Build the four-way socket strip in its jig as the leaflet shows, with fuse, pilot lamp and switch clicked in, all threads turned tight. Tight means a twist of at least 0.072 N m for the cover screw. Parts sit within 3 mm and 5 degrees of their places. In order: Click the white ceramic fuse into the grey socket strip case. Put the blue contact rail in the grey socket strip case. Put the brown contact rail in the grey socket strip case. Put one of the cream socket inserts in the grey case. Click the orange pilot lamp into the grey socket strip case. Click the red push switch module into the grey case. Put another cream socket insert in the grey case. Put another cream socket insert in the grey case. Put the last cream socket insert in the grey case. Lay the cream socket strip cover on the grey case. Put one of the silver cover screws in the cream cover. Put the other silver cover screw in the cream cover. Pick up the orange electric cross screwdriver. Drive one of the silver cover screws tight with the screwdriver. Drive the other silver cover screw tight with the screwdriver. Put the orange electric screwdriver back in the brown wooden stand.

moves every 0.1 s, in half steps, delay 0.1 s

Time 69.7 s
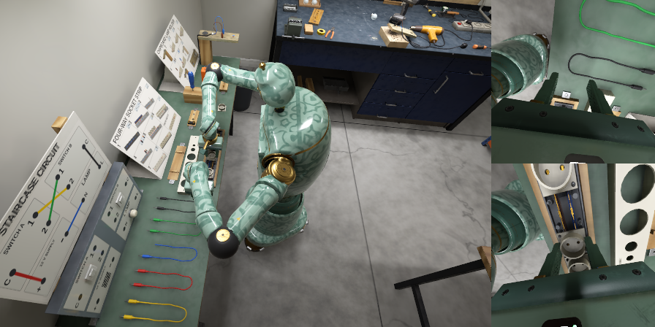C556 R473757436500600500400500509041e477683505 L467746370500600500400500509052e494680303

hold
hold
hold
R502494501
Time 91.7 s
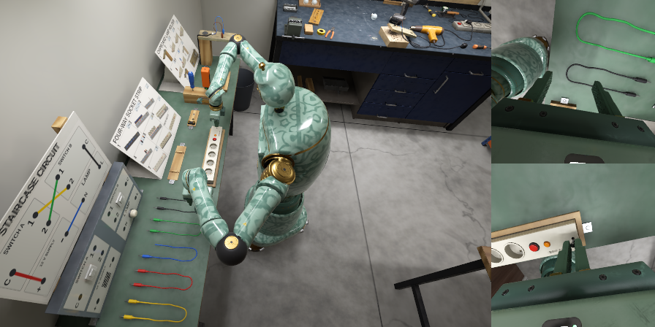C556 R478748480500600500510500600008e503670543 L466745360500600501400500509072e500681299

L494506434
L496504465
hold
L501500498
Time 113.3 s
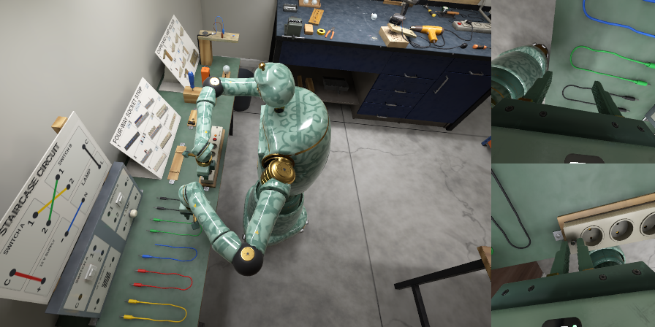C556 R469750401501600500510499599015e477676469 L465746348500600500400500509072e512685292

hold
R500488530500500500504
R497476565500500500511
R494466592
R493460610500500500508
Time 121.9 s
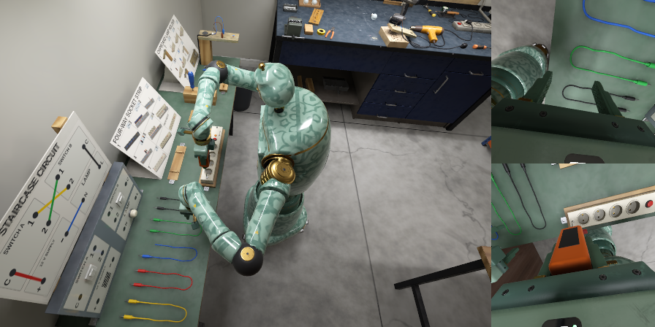C556 R470714401499600500509500600042e482658471 L465746348500600500400500509072e512685292

R501508498
R503512500
hold
R500508500
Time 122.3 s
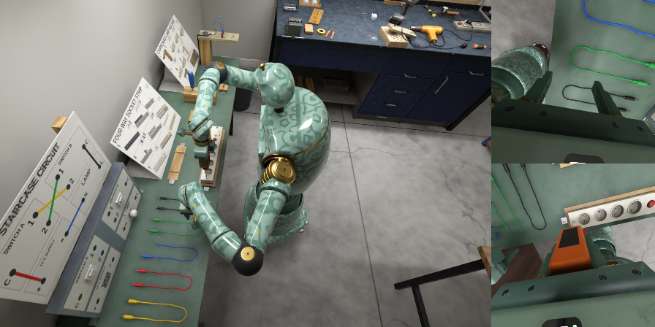C556 R470715400499600500509500600042e481659471 L465746348500600500400500509072e512685292

hold
R501508498
hold
hold
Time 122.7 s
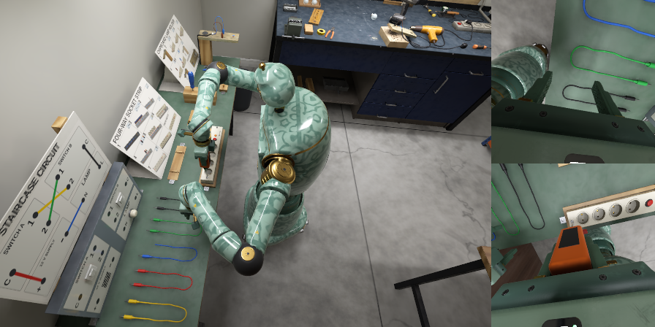C556 R470715401500600502509498600042e482659470 L465746348500600500400500509072e512685292

hold
hold
hold
hold
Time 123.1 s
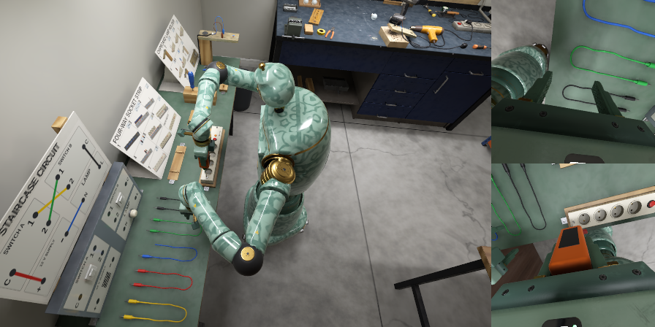C556 R470715401499600501509499600042e481659471 L465746348500600500400500509072e512685292

R501508498
hold
hold
hold
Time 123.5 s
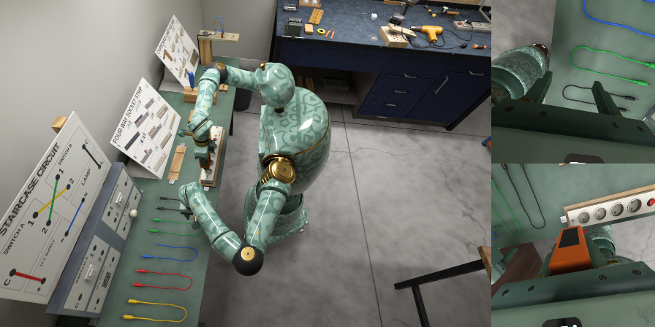C556 R470715400501600500509500600042e481659471 L465746348500600500400500509072e512685292

hold
R500508500
hold
hold
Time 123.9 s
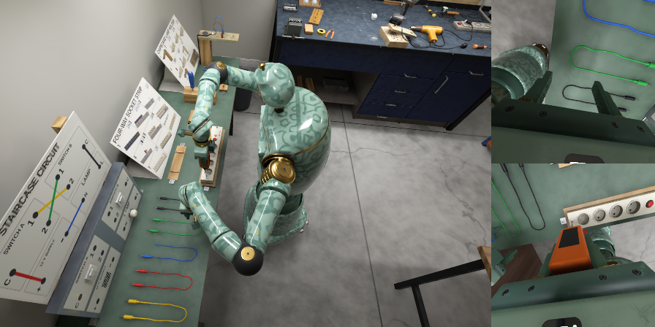C556 R470715401500600502509498600042e481659470 L465746348500600500400500509072e512685292

R497508498
hold
hold
hold
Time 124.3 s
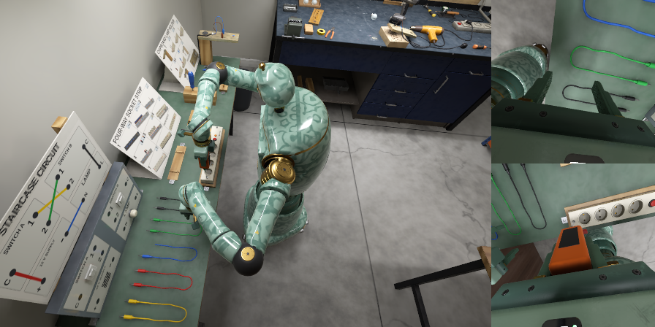C556 R470715400500600500509500600042e481660471 L465746348500600500400500509072e512685292

R502508501
R501508498
hold
hold
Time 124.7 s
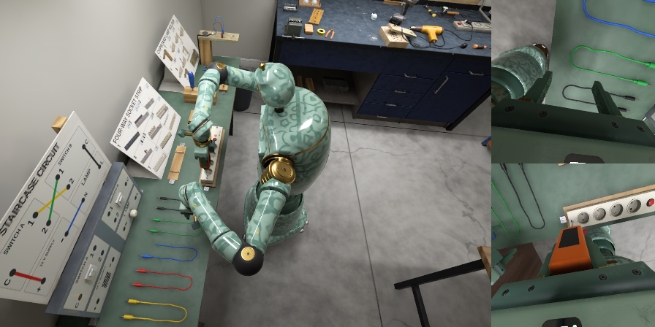C556 R470716400501600501509499600042e481659471 L465746348500600500400500509072e512685292

R497510500
hold
hold
hold
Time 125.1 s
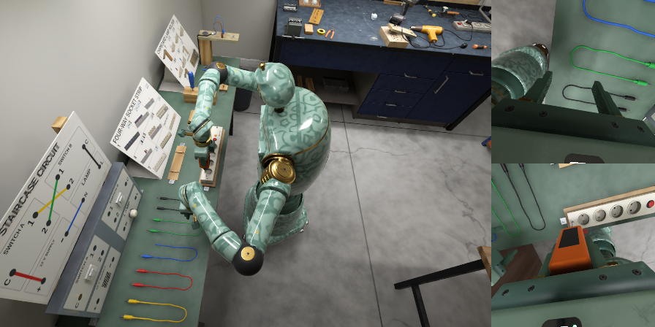C556 R470716401499600502509498600042e481659471 L465746348500600500400500509072e512685292

hold
hold
hold
hold
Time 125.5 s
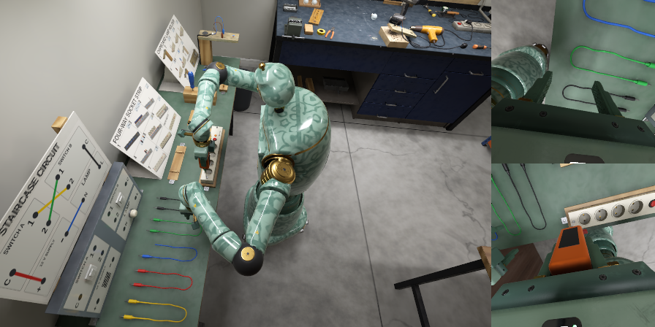C556 R470716400499600500509500600042e481660471 L465746348500600500400500509072e512685292

hold
hold
R500504500499502502500
hold
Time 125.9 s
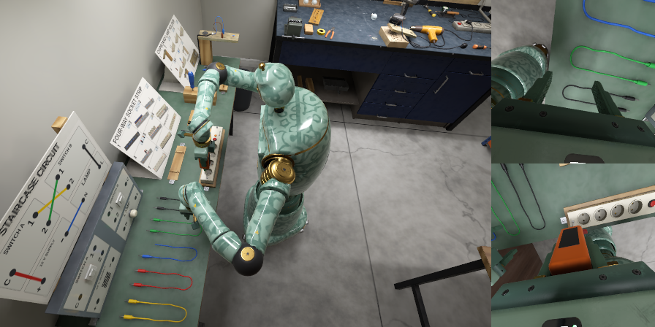C556 R470716400500600501509499600042e481660471 L465746348500600500400500509072e512685292

hold
R498502499
hold
hold
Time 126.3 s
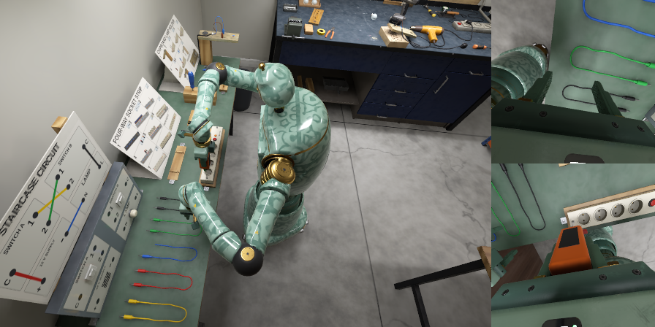C556 R470717400500600501510499599042e481660471 L465746348500600500400500509072e512685292

hold
hold
hold
R500502500
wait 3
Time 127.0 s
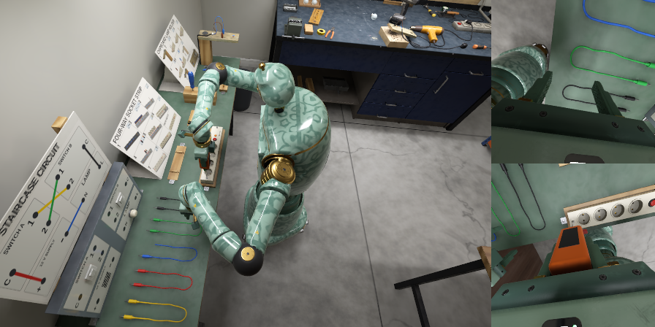C556 R470717400500600501510499600042e481660471 L465746348500600500400500509072e512685292

R498504499
R500506500499500502500
R500506500
hold
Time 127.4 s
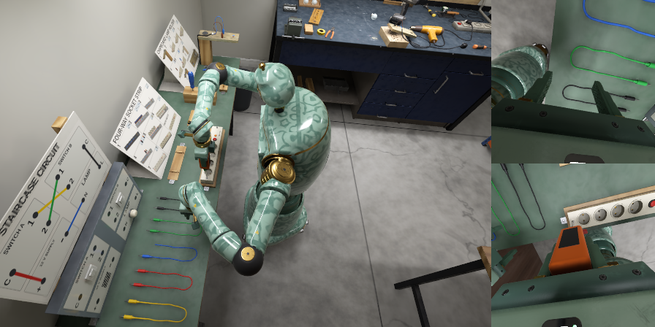C556 R470717400500600501509499600042e481660471 L465746348500600500400500509072e512685292

hold
hold
hold
hold
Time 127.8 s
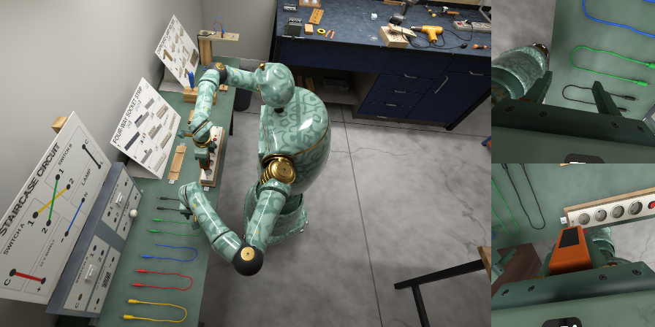C556 R470717400500600501507499600042e481660471 L465746348500600500400500509072e512685292

hold
R500502500
R500498500499504502500
R500496500499496502500
R500496500499486502500
R500496500499482502500
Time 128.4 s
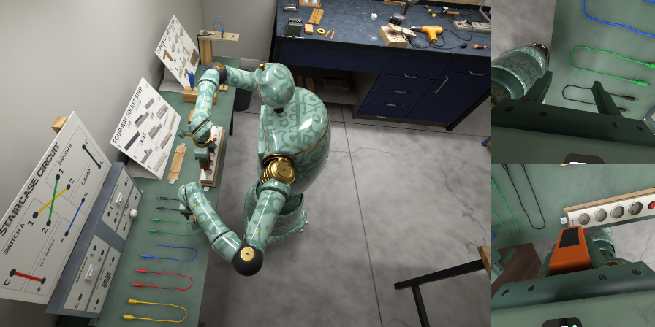C556 R470717400500600501506499600042e481660471 L465746348500600500400500509072e512685292

R500494500499484502500
R501490498
R501488498
hold
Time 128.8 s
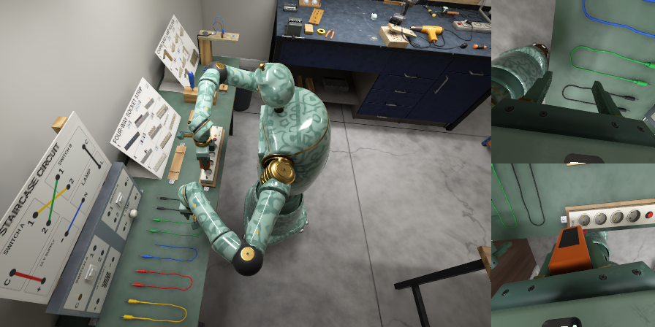C556 R470716400499600500496500600042e481659471 L465746348500600500400500509072e512685292

R502494501
hold
hold
R500494500
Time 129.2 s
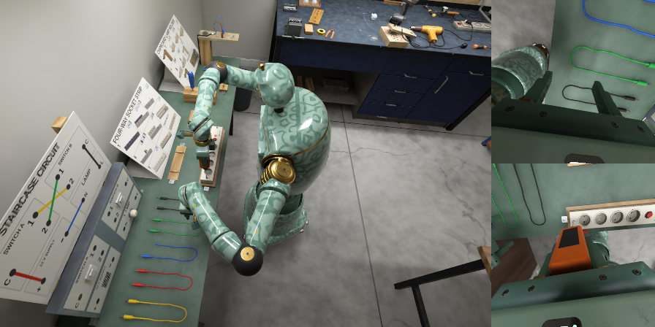C556 R470715400499600500496500600042e481659471 L465746348500600500400500509072e512685292

R501488506
R504478528
R507472558500502500500
R509476589501504498500
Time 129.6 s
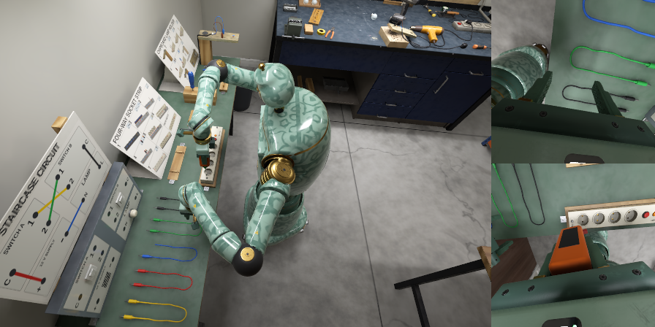C556 R470713403499600500496500600042e482657474 L465746347500600500400500509072e512685292

R512484611501506498500
R513490620501506498500
R514492622501506498500
R514496622501508498500
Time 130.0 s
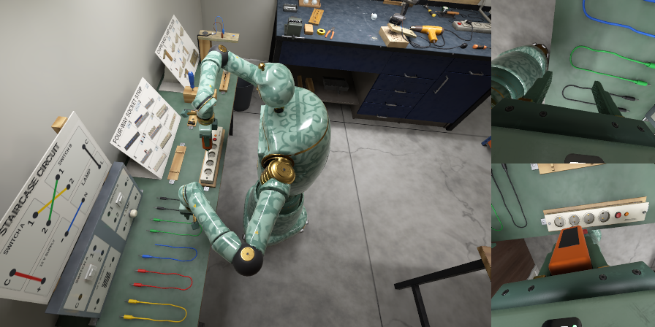C556 R472709425499600500500500600042e483655497 L465746348500600500400500509072e512685292

R514498622501508498500
R512500621501508498500
R512502621501506498500
R513506620501506498500
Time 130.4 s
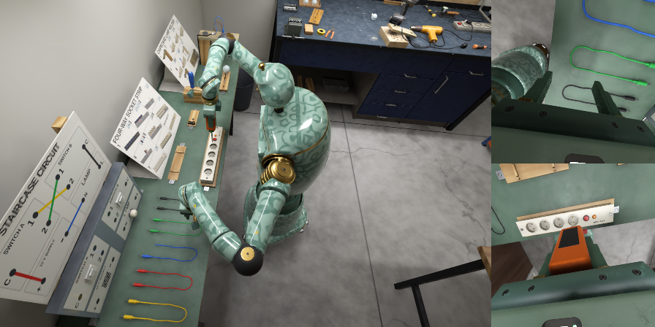C556 R475709452499600499506501600042e491656522 L465746348500600500400500509072e512685292

R513508614501506498500
R511510593501506498500
R507510565
R503506532
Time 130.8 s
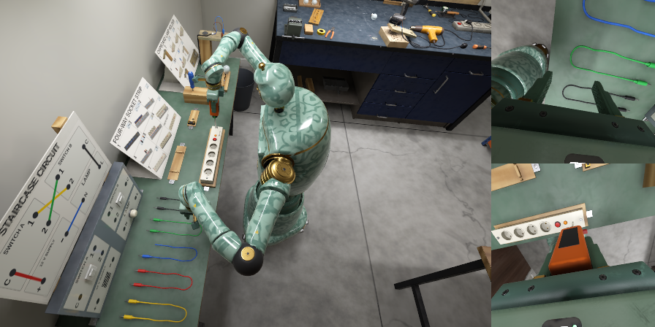C556 R477712476500600499510501599042e506661542 L465746348500600500400500509072e512685292

hold
hold
hold
R502502501
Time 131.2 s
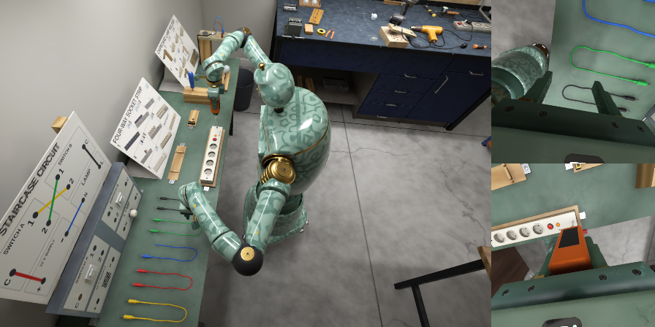C556 R477713480500600499510501599042e509662545 L465746348500600500400500509072e512685292

R502506501
R503510500
R503514500
hold
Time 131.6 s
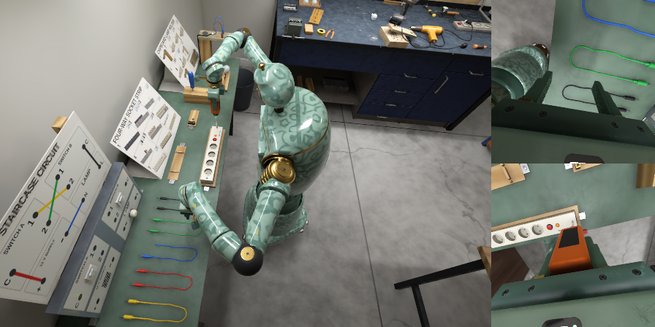C556 R478715480500600499510501599042e509663545 L465746348500600500400500509072e512685292

hold
R500504500
R500508500
R500510500
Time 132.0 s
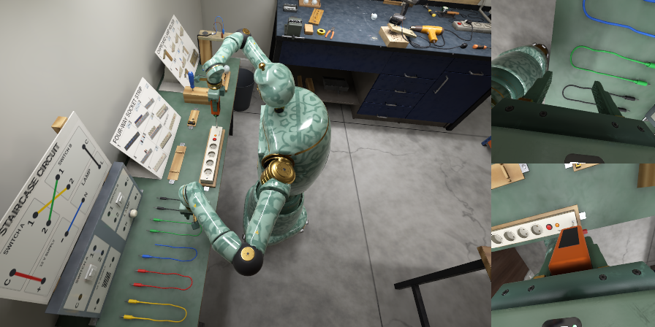C556 R478716480500600499510501599042e508664545 L465746348500600500400500509072e512685292

hold
R500510500500500500500
hold
hold
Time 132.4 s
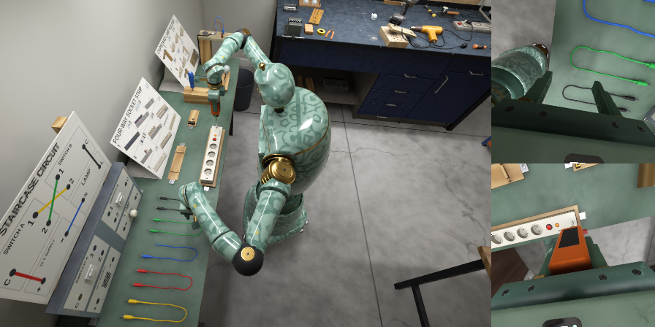C556 R478716480500600500510500599042e508664545 L465746348500600500400500509072e512685292

hold
hold
hold
R500510503
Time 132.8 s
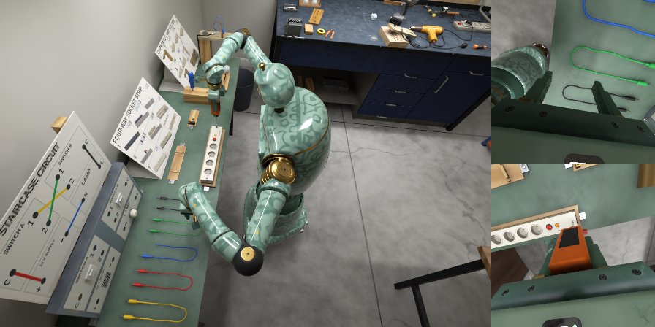C556 R478716480500600500510500599042e508664545 L465746348500600500400500509072e512685292

hold
R500510500
R500510500
hold
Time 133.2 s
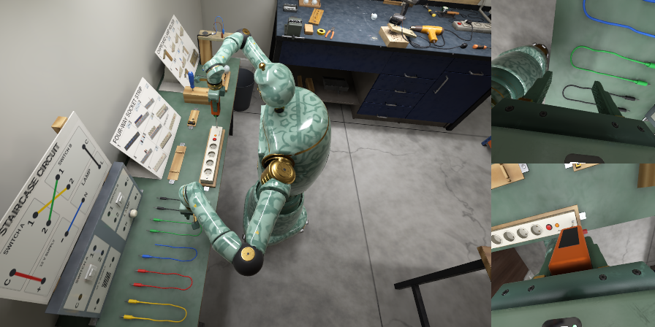C556 R478716480500600500510500599042e508664545 L465746348500600500400500509072e512685292

hold
hold
hold
hold
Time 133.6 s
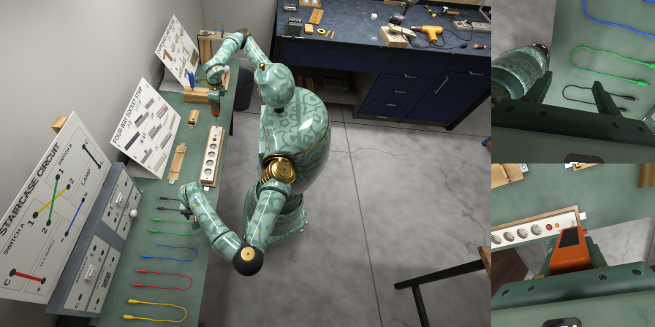C556 R478716480500600500510500599042e508664545 L465746348500600500400500509072e512685292

R500510500
hold
hold
hold
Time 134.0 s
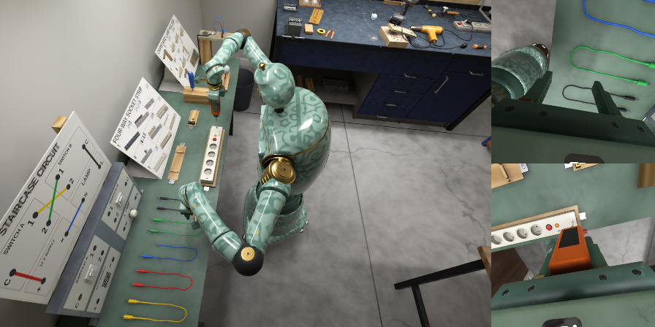C556 R478716480500600500510500599042e508664545 L465746348500600500400500509072e512685292

hold
hold
hold
R500506503
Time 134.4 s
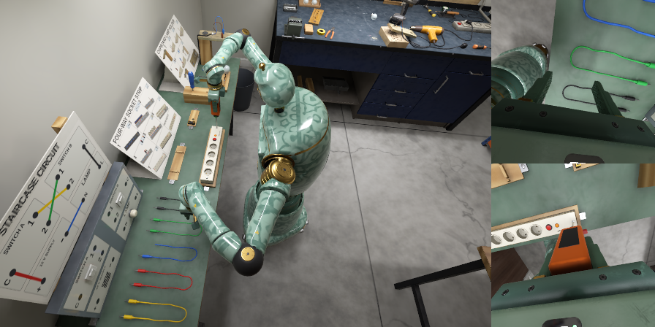C556 R478717480500600500510500599042e508664545 L465746348500600500400500509072e512685292

hold
R500504500
R500504500
hold
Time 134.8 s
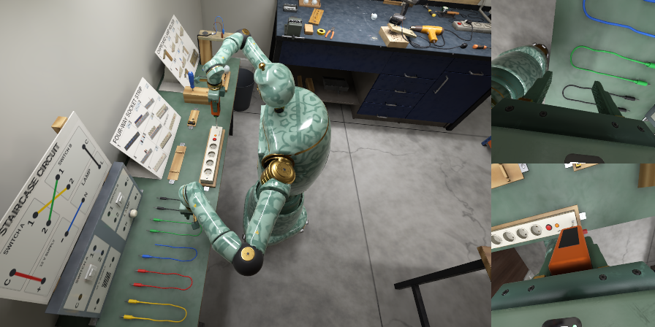C556 R478717480500600500510500599042e508664545 L465746348500600500400500509072e512685292

hold
hold
R500504500
hold
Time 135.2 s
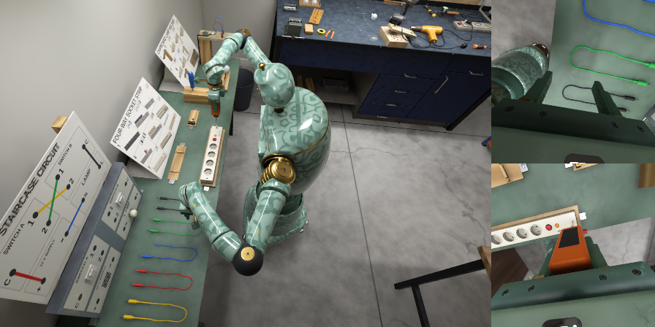C556 R478717480500600499510500599042e508664545 L465746348500600500400500509072e512685292

hold
hold
hold
hold
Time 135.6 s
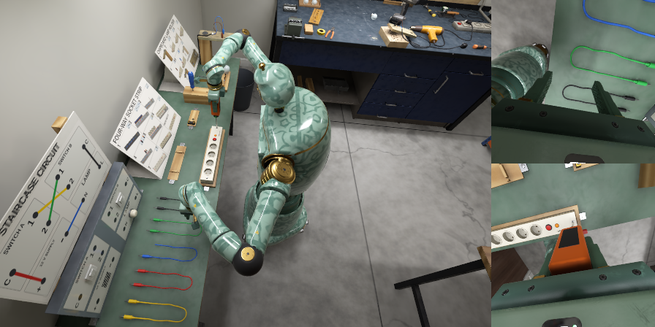C556 R478717480500600500510500600042e508664545 L465746348500600500400500509072e512685292

hold
hold
hold
R502506501
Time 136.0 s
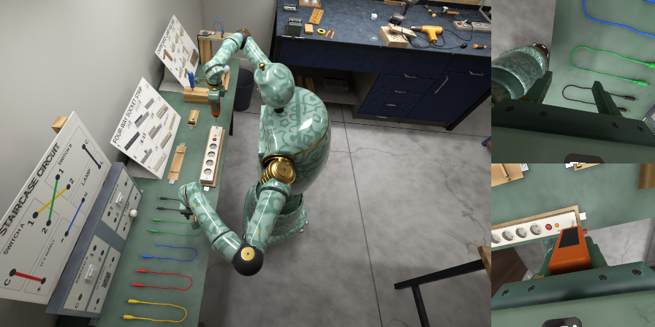C556 R478717480500600500509500600042e508664545 L465746348500600500400500509072e512685292

hold
hold
hold
hold
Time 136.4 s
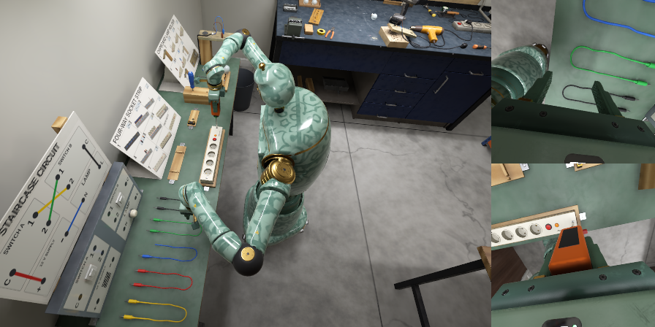C556 R478717480500600500508500600042e508664545 L465746348500600500400500509072e512685292

hold
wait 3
R500502500
R500498500500502500500
R502496501500496500500
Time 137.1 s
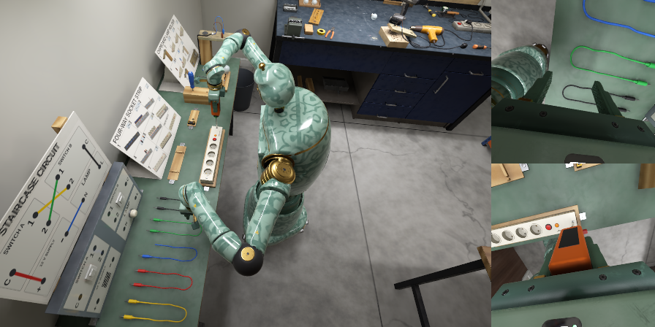C556 R478717480500600500509500600042e508664545 L465746348500600500400500509072e512685292

R502496501500488500500
R502496501500486500500
R501496498500486500500
R501492498
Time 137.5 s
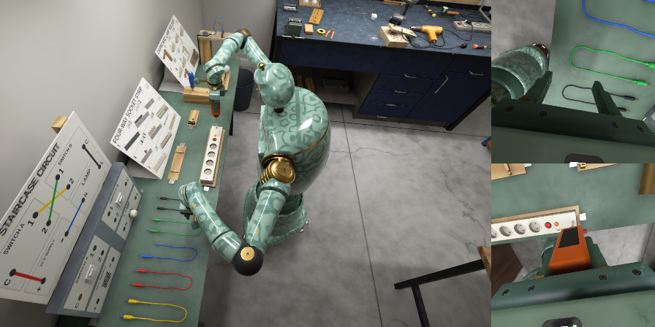C556 R478717480500600499500501600042e508664546 L465746348500600500400500509072e512685292

R500488500
R502490501
hold
hold
